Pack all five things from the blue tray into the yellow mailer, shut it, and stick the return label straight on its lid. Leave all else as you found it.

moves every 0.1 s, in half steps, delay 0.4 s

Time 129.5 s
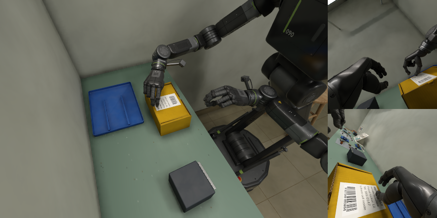C551 R491643376491585448484447417020t516529624i523564625m506564625r490540566l478539560e559618467 L543627363414549487546587517014t515468625i524439625m507439625r490460566l478461560e638632306

R496476513
R498456528t500493501
R499438548t505501500
R500430564t507506500
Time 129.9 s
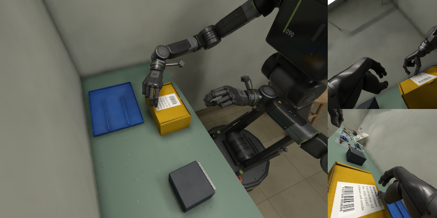C551 R490643376490585448484447417019t509530624i523564625m506564625r490540566l478539560e558618466 L543627363414549487547587517014t515468625i524439625m507439625r490460566l478461560e638632306

R500426575
R500428573t503505499e498468561 L502498501
R502440561
R501454545
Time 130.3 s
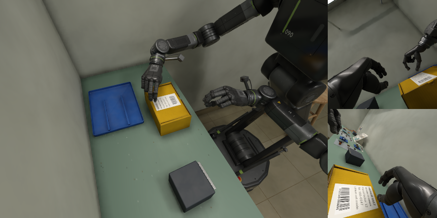C551 R490636380490585448484447417027t509522625i523564625m506564625r490540566l478539560e558616471 L542628363414549487547587517014t515468625i524439625m507439625r490460566l478461560e638632306

R502476523
hold
hold
hold
